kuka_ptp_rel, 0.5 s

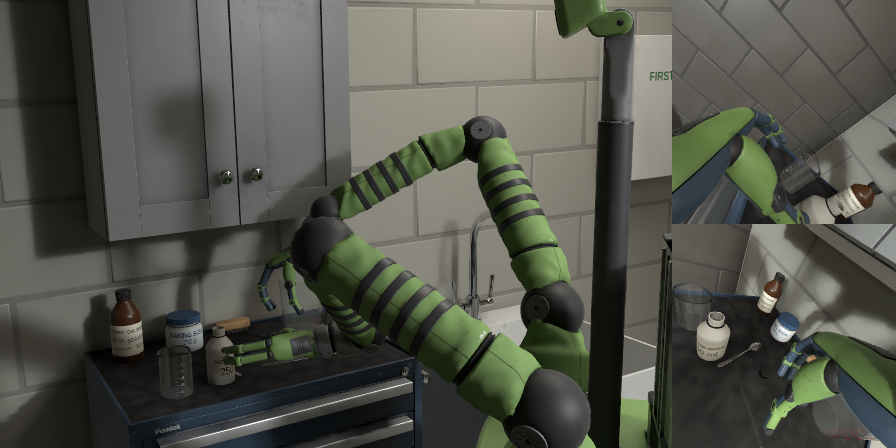R joints 29 20 30 107 -69 31 53, 659 -336 134, 1 0 -100, 99 -17 1, 60, tips 15 4 145, 23 78 144, 6 79 144. L joints -19 61 30 110 51 -99 37, 656 -105 121, 91 -33 -24, -34 -94 0, 97, tips 15 15 143, 23 -97 143, 6 -97 144. Torso joints 521. Camera 44 1254 664, 29 -94 -20, -96 -29 -3

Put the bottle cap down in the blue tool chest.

R: PTP_REL {A1 0.63, A2 -1.45, A3 0.48, A4 1.16, A5 1.00, A6 -0.19, A7 -0.55}
L: PTP_REL {A1 -0.01, A2 0.03, A3 -0.01, A4 -0.06, A5 -0.01, A6 0.04, A7 -0.03}
L: GRIP(96.8)
